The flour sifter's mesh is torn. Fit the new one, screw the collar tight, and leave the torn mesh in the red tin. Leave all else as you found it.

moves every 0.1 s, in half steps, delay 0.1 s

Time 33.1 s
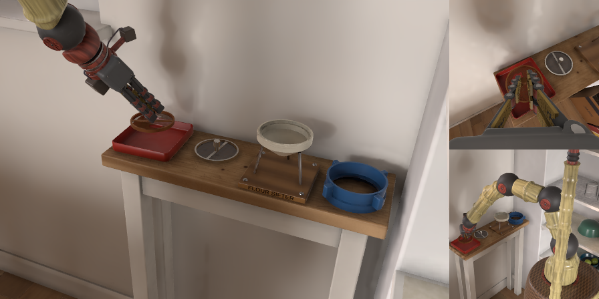C530 R463609488546577544569500427014e415477388

R506548503
R504540500
R502526498
R502510496
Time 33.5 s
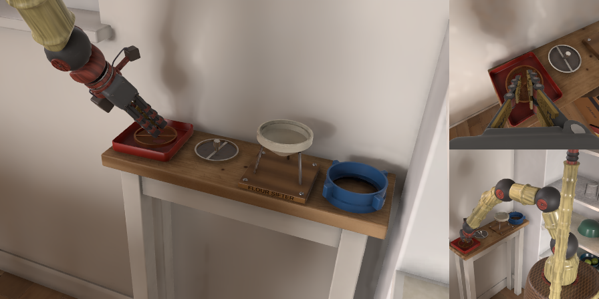C530 R464619489546577544569500427014e416486391

hold
R500496498
hold
hold
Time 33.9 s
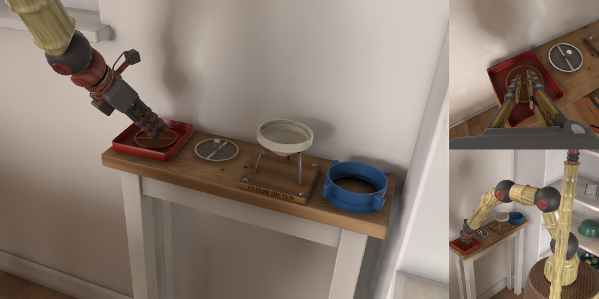C530 R464620489546577544569500427014e416487391

hold
R502496496500500500518
hold
hold
R500496498
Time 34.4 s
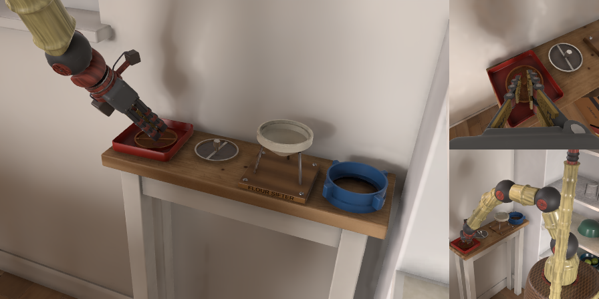C530 R464620489546577544569500427014e416487392

hold
hold
hold
hold
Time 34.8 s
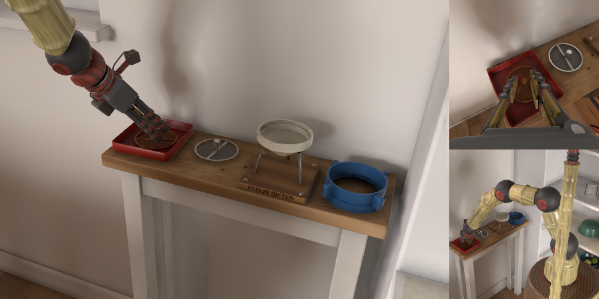C530 R464620489546577544569500427032e416487392

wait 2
R502474498500502500504
R509452493500504500500
R533436483500508500500
R557446466500510500500
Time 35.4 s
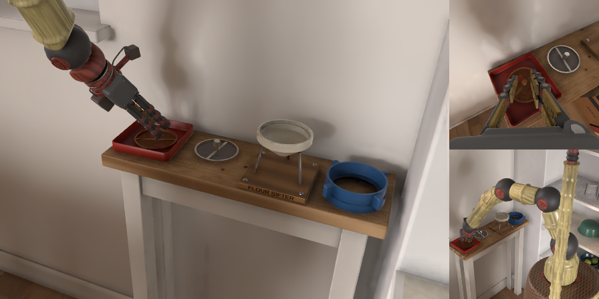C530 R465616489547577544568500427032e416484391

R580464458500514500500
R592486453500514500500
R594498453500516500500
R586500456500514498500
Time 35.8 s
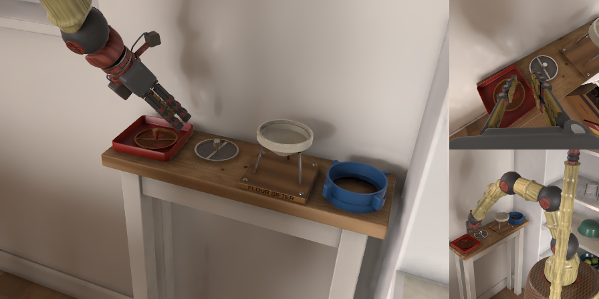C530 R479609482550577539561500421036e422478387

R561510466500512498500
R534520477500510498500
R511516489
hold
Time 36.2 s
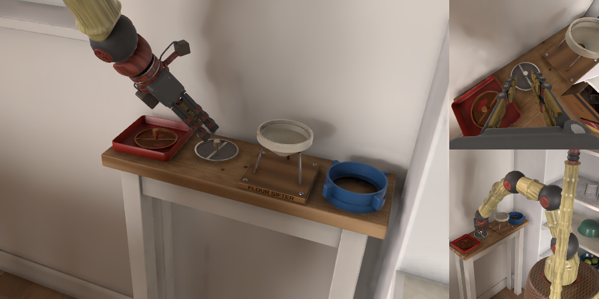C530 R492612475554577535555500416036e428480386

R500496498
hold
hold
hold
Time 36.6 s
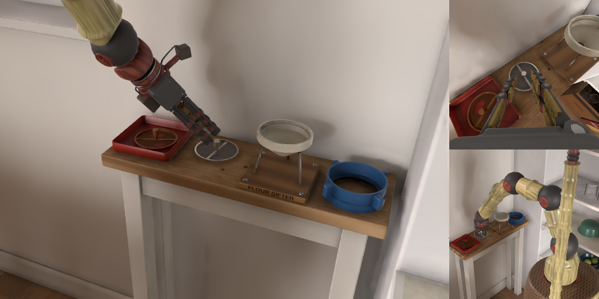C530 R493613475554576534554500416036e428481386

R498496498
R496496498
hold
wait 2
R509508505
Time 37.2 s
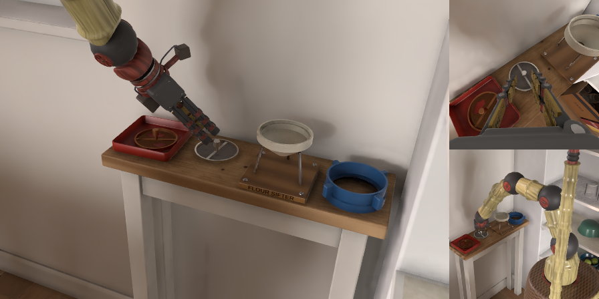C530 R492613475555576534554500416036e428481386

R517518510500502500494
R523528514
R524526516502500500489
R519524510
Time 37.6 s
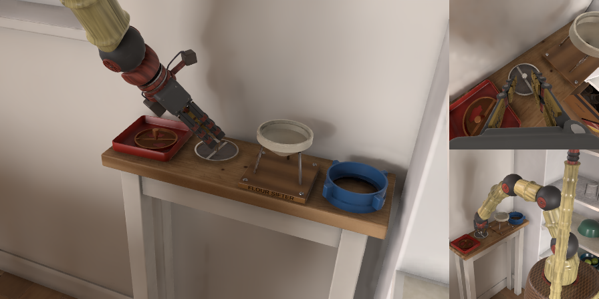C530 R496617478555577534553499415036e430485389

R515518507
R508508503
hold
R498496498500500500500
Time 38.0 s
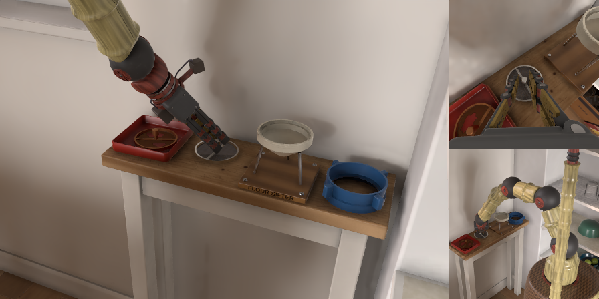C530 R499621479555576534553500415025e433490391

R498496498500500500475
R498496498
hold
hold
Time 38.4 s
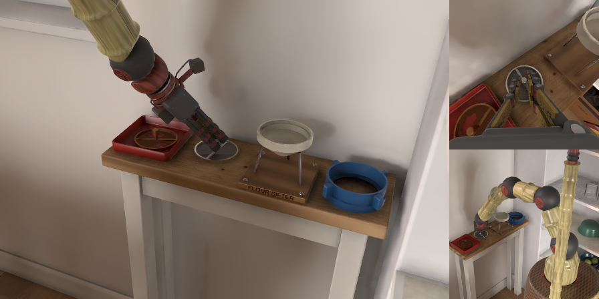C530 R499621479554577534553500415014e433490391

hold
hold
hold
hold
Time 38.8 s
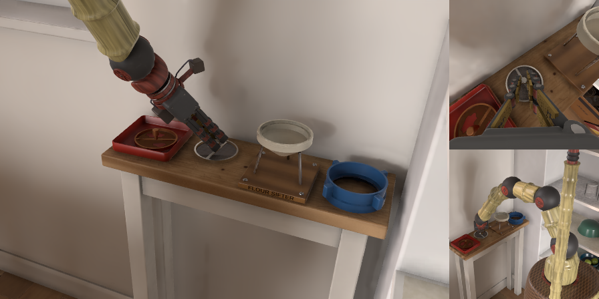C530 R499621479554577534553500415013e433490391

hold
hold
hold
R498494498
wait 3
R498470496
R500442496
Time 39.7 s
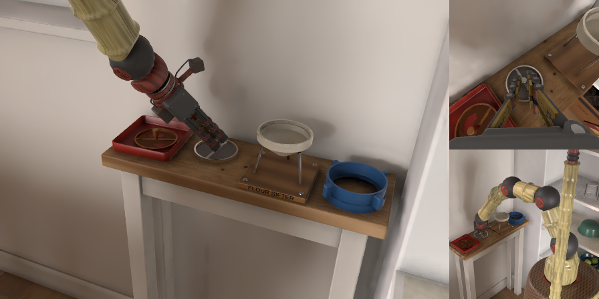C530 R499621479554577534553500415013e433489391

R502406498500502502500
R503394494
R517388486498504504500
R534396473496508504500
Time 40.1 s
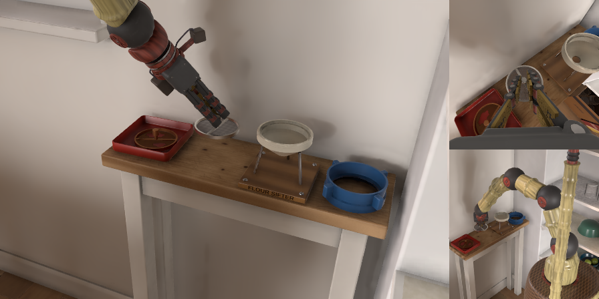C530 R499603479554577534553501415013e432477388

R558416456497510506500
R575440445497512508500
R588468433495512509500
R590484431495514509500
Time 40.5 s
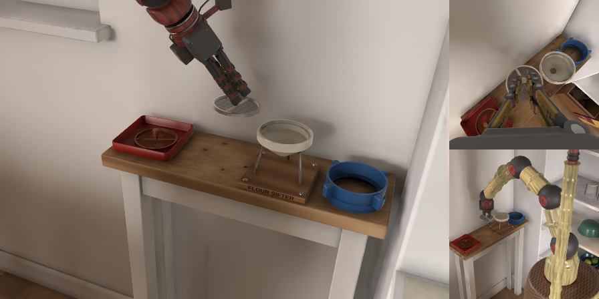C530 R512588470552581529546501411013e436463382

R590494431495514507500
R582496436497514506500
R562504450497512506500
R537512466496510504500
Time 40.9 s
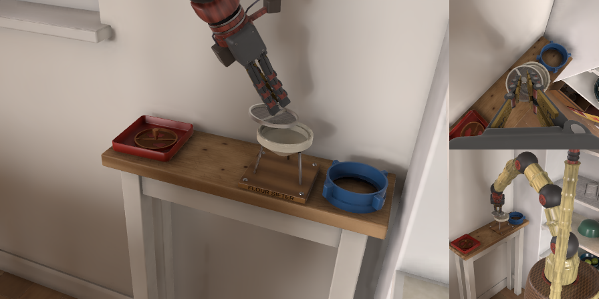C530 R530588457549584521538501408013e446461379

R515510485
hold
R496496498
R498494498500502500500
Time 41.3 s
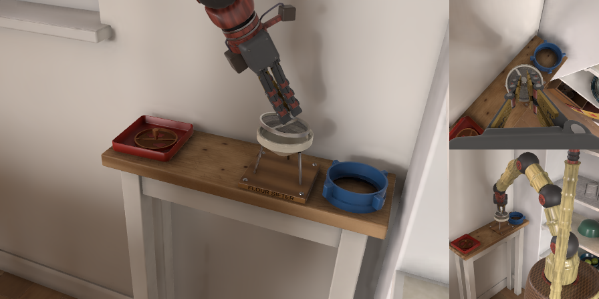C530 R533590454549585518535500406013e450462378

hold
hold
hold
hold
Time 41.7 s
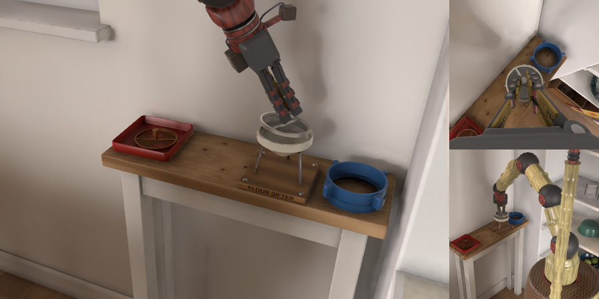C530 R533590454549586518534500406013e450463379

hold
R494496499
hold
hold
hold
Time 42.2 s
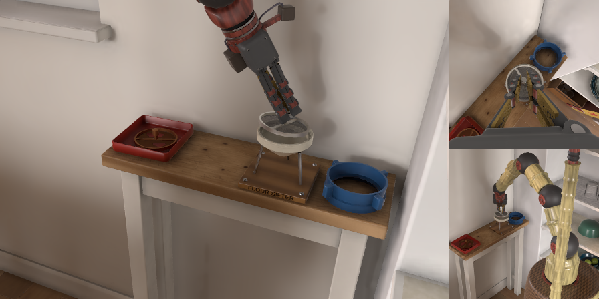C530 R533590454549586518534500406013e450463379

R498500498
R498506498
R500508498
R502504498
R504498500
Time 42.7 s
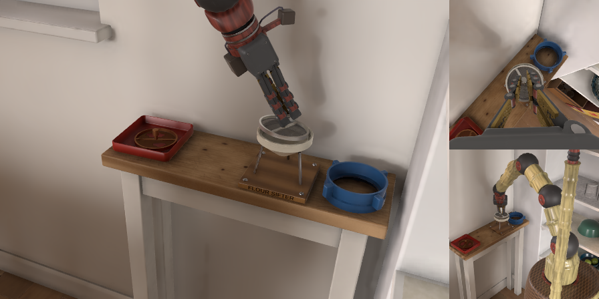C530 R533592455549586518534500406013e450464379

R504496500502498498500
R502498500502498496500
R498502498503500492500
R494504497505500487500
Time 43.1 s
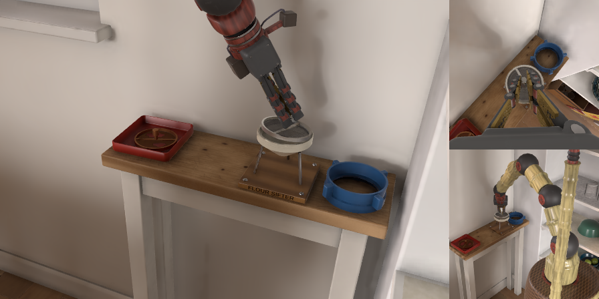C530 R534593455550585519535500406013e451464379

R492506497505500485500
R492506497505500485500
R491506495505500485500
hold
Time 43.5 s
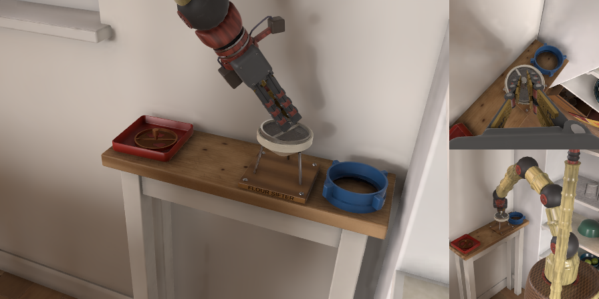C530 R533595455558579522535500406013e448467378

R494498497502500496500
hold
hold
hold
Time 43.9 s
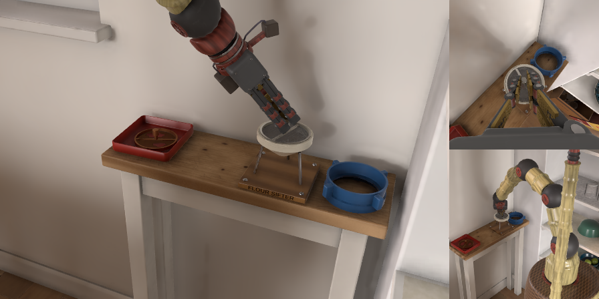C530 R533595454560576522535500406013e446469377

R498496498500500500516
hold
hold
hold
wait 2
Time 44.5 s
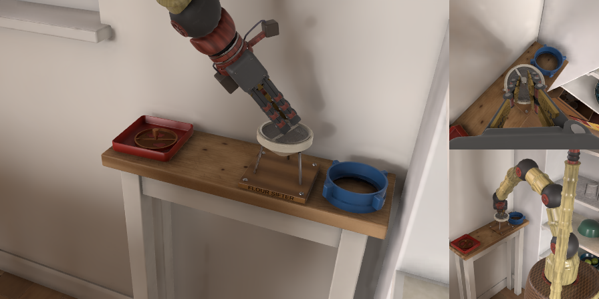C530 R533595454560577522535500406021e446469377

hold
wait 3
R494470497500500500513
R493446495504506504530
R507434489519528512500
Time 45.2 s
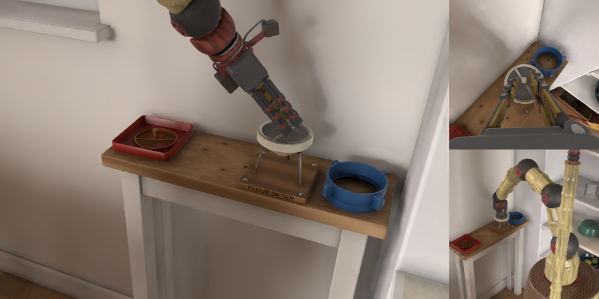C530 R533594454560577522535500406030e446468377

R526450481535554525540
R542470480545572534500
R550488481548580536540
R550496481543582534536
